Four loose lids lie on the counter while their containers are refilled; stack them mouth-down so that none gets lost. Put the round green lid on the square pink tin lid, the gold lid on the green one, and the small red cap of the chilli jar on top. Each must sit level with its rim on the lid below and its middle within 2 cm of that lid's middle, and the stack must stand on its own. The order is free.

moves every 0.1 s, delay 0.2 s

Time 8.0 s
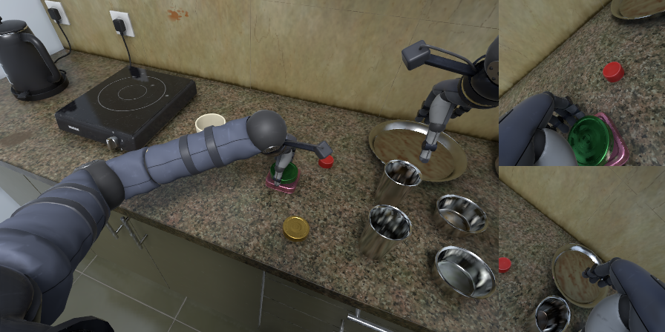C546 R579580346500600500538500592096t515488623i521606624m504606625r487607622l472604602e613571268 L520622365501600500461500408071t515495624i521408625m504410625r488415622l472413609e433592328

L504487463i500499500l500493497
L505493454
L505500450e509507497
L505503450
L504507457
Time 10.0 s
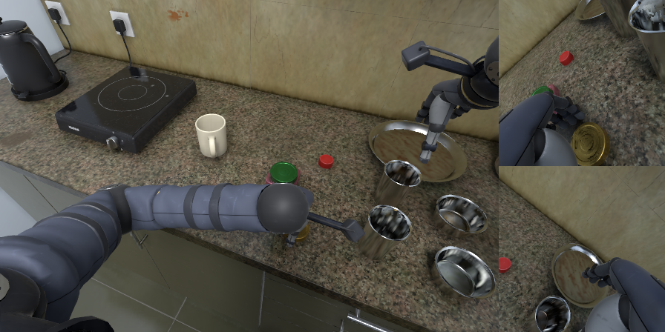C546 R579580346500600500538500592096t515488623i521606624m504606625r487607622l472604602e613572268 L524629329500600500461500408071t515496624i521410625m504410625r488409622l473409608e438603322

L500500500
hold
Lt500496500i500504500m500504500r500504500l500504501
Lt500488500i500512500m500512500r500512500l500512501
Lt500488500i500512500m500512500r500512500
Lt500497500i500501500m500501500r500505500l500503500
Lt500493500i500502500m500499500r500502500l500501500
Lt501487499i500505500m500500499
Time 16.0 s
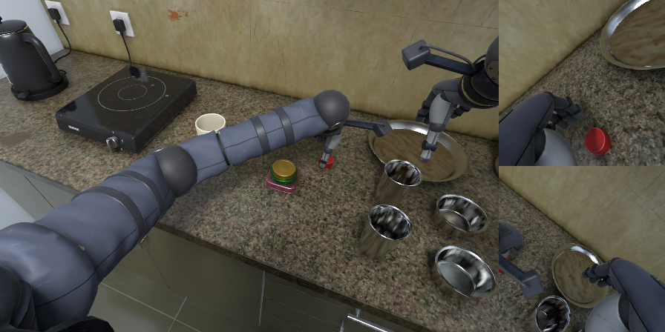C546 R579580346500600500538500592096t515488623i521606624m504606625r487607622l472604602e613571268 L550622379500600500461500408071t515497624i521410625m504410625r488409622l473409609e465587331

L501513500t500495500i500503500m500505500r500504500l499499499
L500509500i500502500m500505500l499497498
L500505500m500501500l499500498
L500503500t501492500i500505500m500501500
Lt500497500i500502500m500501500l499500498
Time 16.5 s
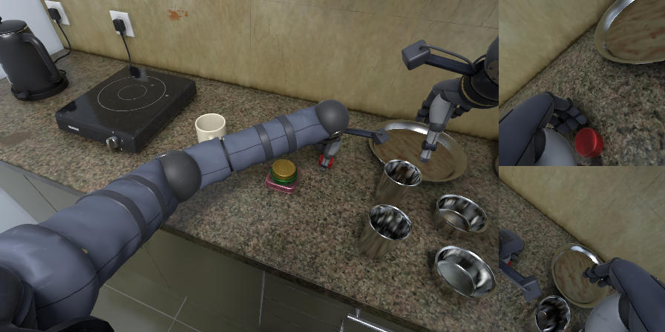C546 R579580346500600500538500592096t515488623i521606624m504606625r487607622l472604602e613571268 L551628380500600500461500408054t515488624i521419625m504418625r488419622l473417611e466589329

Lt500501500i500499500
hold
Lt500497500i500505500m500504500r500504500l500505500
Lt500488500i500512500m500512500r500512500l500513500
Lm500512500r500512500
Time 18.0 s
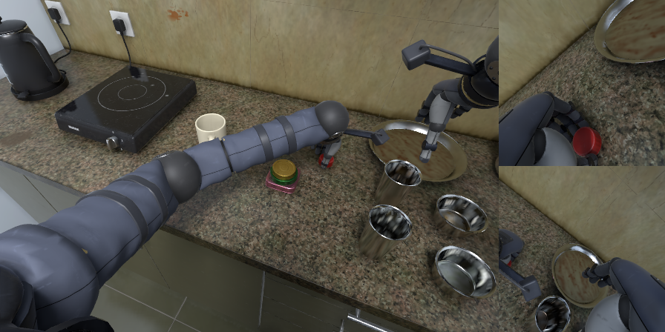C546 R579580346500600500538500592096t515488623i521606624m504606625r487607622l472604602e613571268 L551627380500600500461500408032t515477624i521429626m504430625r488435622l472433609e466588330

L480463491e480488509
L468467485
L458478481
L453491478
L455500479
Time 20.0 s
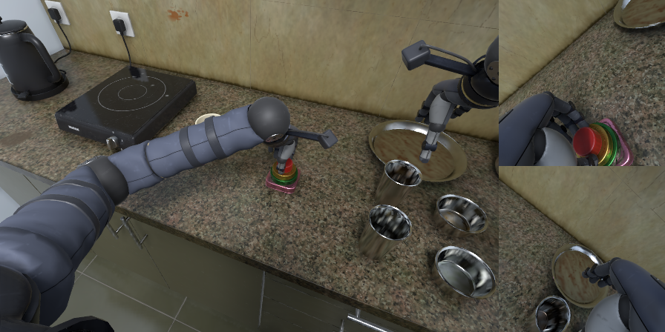C546 R579580346500600500538500592096t515488623i521606624m504606625r487607622l472604602e613571268 L521617366500600500461500408032t515477624i521429625m504430625r488436622l472434609e434592329

hold
Lt501493499i500505499m500502500
L500499500t500501500i500501500m500501500
L500498500t500502500i500499500m500498500r500498500l500498500
L500497500t500502500i500497500m500497500r500497500l500497500e499496502
L500493499t500503500i500496500m500495500r500495500l500495500
L500488500t500507500i500492500m500492500r500490500l500488500
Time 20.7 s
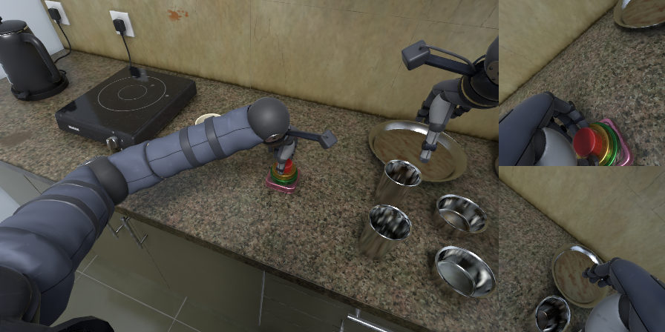C546 R579580346500600500538500592096t515488623i521606624m504606625r487607622l472604602e613571268 L521617366500600500461500408036t515480624i521428626m504429625r488435622l472433609e434591329

L500480500t500515500i500485500m500485500r500482500l499479500
L499472498t500520500i500480500m500481500r500476500l499476497
L497465495m500484500r500481500l501485496
L495462491r500488499l501494497
L491464486m500497500
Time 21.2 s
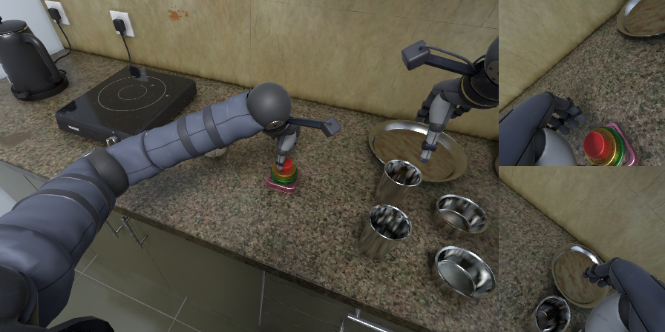C546 R579580346500600500538500592096t515488623i521606624m504606625r487607622l472604602e613571268 L520607365500600500462500408073t515497625i521408626m504410625r488411622l471407608e436586332

L489469483
L489479483
L491486486e494492502
L494494492
L498498498
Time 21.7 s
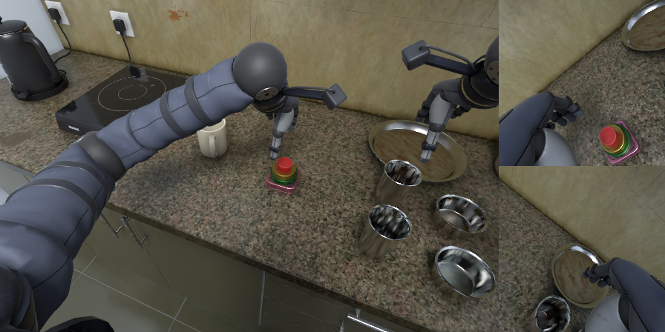C546 R579580346500600500538500592096t515488623i521606624m504606625r487607622l472604602e613571268 L515591357500600500461500408083t515503624i521404626m504404625r488404621l473407608e434581334

hold
hold
hold
hold
hold
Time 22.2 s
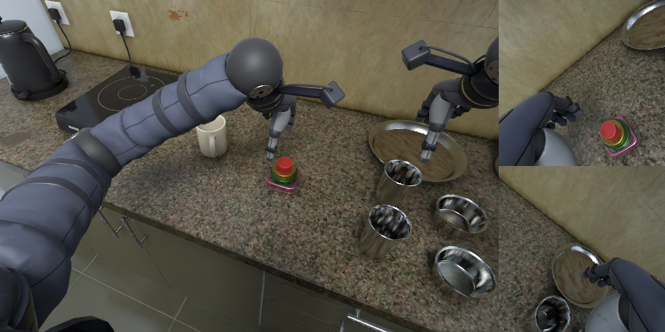C546 R579580346500600500538500592096t515488623i521606624m504606625r487607622l472604602e613571268 L514590356500600500461500408083t515503624i521404626m504404625r488404621l473407608e434580334

hold
hold
hold
hold
hold
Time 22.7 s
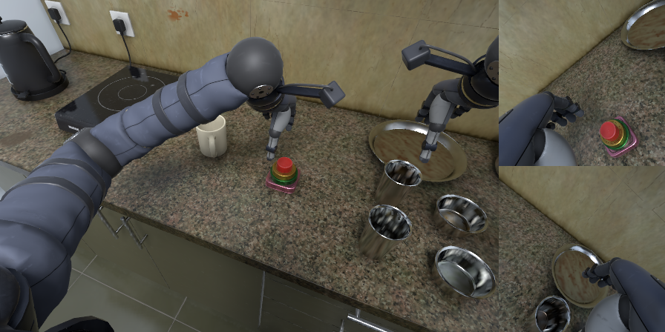C546 R579580346500600500538500592096t515488623i521606624m504606625r487607622l472604602e613571268 L514590356500600500461500408083t515503624i521404626m504404625r488404621l473407608e434580334

hold
hold
hold
hold
hold
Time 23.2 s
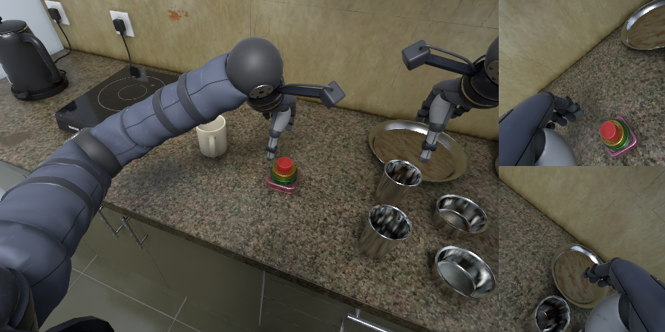C546 R579580346500600500538500592096t515488623i521606624m504606625r487607622l472604602e613571268 L514590356500600500461500408083t515503624i521404626m504404625r488404621l473407608e434580334

done
